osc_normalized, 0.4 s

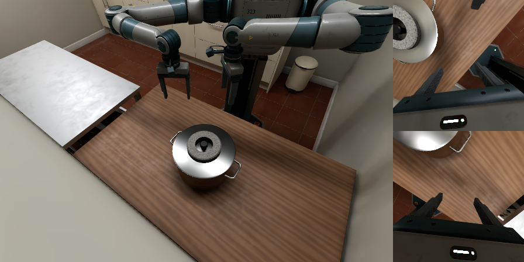R 425 -361 1003, 0 0 -100, 8 -100 0, 100. L 434 -126 1049, 1 0 -100, -94 -34 -1, 100. Base. Camera 1054 -147 1586, -59 -12 -80, -16 99 -4

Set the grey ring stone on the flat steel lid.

[0.000, 0.000, 0.000, 0.000, 0.000, 0.000, -0.56, -0.007, 0.004, -0.001, 0.000, 0.000, 0.000, -0.55, 0.000, 0.000, 0.000]
